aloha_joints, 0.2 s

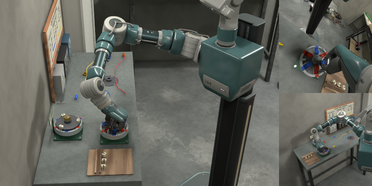R joints 108 41 -120 87 -46 80 72, 500 -155 56, 11 -8 -99, -78 62 -13, 4, tips 15 33 124, 16 58 125, 6 46 63, -10 42 56, -22 42 51. Torso joints 630. Base. Camera 1256 846 1063, -55 -62 -55, -75 66 1
[1.885, 0.712, -2.096, 1.516, -0.800, 1.403, 1.250, 0.04, 0.015, 0.033, 0.124, 0.016, 0.058, 0.125, 0.006, 0.046, 0.063, -0.010, 0.042, 0.056, -0.022, 0.042, 0.051, 0.630, 0.000, 0.000, 0.000]

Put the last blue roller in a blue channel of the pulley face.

[1.828, 0.701, -2.071, 1.422, -0.723, 1.477, 1.179, 0.01, 0.016, 0.047, 0.120, 0.018, 0.045, 0.120, 0.006, 0.045, 0.064, -0.010, 0.041, 0.057, -0.022, 0.042, 0.051, 0.629, 0.000, 0.000, 0.000]
